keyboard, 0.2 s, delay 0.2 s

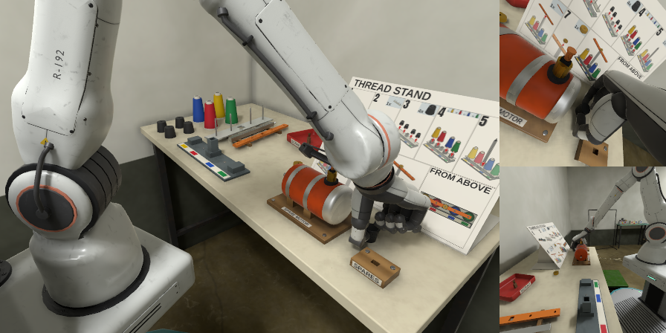R 250 426 490, 0 100 1, 80 0 60, 11, tips 24 43 155, 25 88 157, 9 62 105, -14 57 94, -30 56 85. Base. Camera 431, -1 46 89, 100 1 0

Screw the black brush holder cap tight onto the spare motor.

> x11 thumb 0 3 0 index 0 -2 -1 middle 0 0 -2 ring 0 0 -2 little 0 1 -2
